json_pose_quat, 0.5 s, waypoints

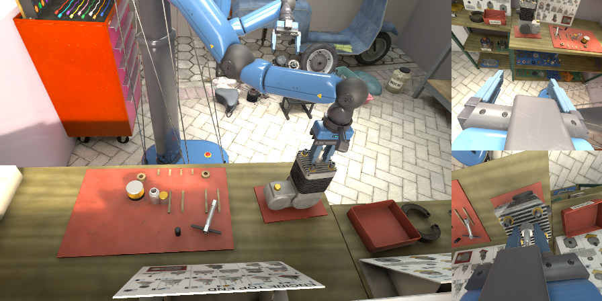R 677 -325 236, 0 0 -100, 87 49 0, 30. L 408 189 278, 33 -77 -54, -92 -39 0, 94. Base. Camera 612 -946 803, -24 65 -72, 90 43 8
{"right": {"position": [0.677, -0.325, 0.236], "rotation": [0.000, -0.504, -0.864, -0.002], "gripper": 0.030}, "left": {"position": [0.408, 0.189, 0.278], "rotation": [0.263, 0.732, -0.485, 0.399], "gripper": 0.094}, "base": [0.000, 0.000, 0.000]}

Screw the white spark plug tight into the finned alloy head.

{"right": {"position": [0.676, -0.325, 0.236], "rotation": [0.000, -0.505, -0.863, -0.002], "gripper": 0.000}, "left": {"position": [0.408, 0.190, 0.278]}, "base": [0.000, 0.000, -0.001]}
